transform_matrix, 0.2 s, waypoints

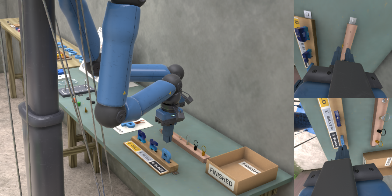R 321 -143 120, 0 1 -100, 100 -1 0, 2. L 462 12 90, 0 0 -100, 100 -2 0, 18. Base. Camera -550 -1222 860, 53 75 -38, 83 -56 5
right matrix: 0.013 1.000 -0.001 0.321 1.000 -0.013 0.005 -0.143 0.005 -0.001 -1.000 0.120; gripper: 0.002
left matrix: 0.018 1.000 0.002 0.462 1.000 -0.018 0.003 0.012 0.003 0.002 -1.000 0.090; gripper: 0.018
base: 0.000 0.000 0.000

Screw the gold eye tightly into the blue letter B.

right matrix: 0.014 1.000 -0.003 0.320 1.000 -0.014 0.002 -0.144 0.002 -0.003 -1.000 0.119; gripper: 0.000
left matrix: 0.023 1.000 -0.004 0.463 1.000 -0.023 -0.001 0.005 -0.001 -0.004 -1.000 0.077
